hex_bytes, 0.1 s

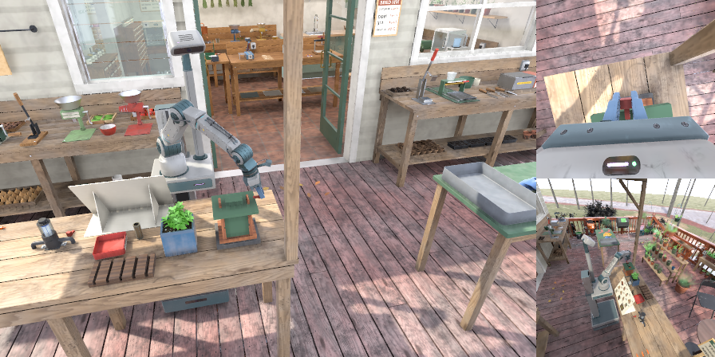R -51 821 1251, 32 94 7, 10 4 -99, 19. Base. Camera 1034, -1 51 86, 100 3 0

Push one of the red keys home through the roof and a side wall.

7D28018107FA8177B4FED800800800
